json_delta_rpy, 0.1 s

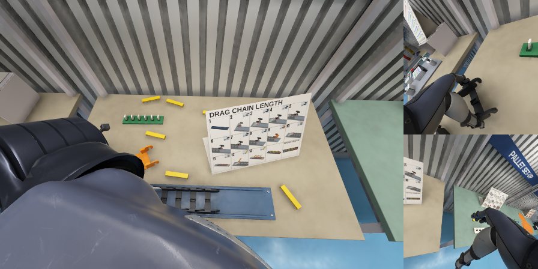R 441 -440 422, 0 0 -100, 100 0 0, 96, tips 15 -12 123, 21 106 124, 4 106 125, -13 107 122, -28 104 102. L 125 616 52, 0 0 -100, -4 -100 0, 86, tips 15 3 125, 24 -98 125, 6 -98 126, -10 -40 59, -21 -40 53. Base. Camera 107 38 759, 43 28 -86, 55 -84 0

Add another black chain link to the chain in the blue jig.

{"left": {"position": {"x": 5.5, "y": -20.6, "z": 10.6}, "rotation": {"roll": 0.1, "pitch": -0.1, "yaw": -4.2}, "grip": 0.74}}
